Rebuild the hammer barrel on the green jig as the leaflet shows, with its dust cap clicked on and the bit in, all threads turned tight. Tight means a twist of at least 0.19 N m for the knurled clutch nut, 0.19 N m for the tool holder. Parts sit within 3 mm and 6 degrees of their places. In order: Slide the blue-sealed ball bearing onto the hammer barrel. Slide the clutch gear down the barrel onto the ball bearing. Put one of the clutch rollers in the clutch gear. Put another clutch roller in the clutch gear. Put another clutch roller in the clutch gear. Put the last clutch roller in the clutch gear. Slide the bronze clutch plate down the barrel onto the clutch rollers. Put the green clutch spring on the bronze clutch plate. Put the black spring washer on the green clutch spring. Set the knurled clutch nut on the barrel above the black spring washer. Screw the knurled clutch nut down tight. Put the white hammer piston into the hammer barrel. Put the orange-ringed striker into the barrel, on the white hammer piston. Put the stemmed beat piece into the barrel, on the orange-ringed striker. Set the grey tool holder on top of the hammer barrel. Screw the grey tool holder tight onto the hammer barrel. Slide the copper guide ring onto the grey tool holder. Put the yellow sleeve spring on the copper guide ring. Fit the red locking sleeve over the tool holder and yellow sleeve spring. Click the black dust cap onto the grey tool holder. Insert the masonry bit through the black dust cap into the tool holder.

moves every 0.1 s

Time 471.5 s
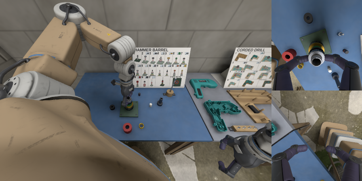C548 R586608263500600500441500419046t500468630i500531631e612514223 L492609331500600500541500591035t500526630i500474630e447517350 E543548

L498499498500561500500e500499500
L498499499500561500500
L498499499500561500500
L498499499500561500500e500499500
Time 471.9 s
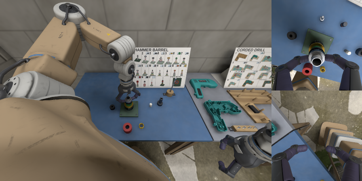C548 R586608263500600500441500419046t500468630i500531631e612514223 L492609331500600500596500527035t500526630i500475630e447517350 E543548

L498499499500560500500
L498499499500562500500
L498499499500561501500
L498499499501560501500e502498500
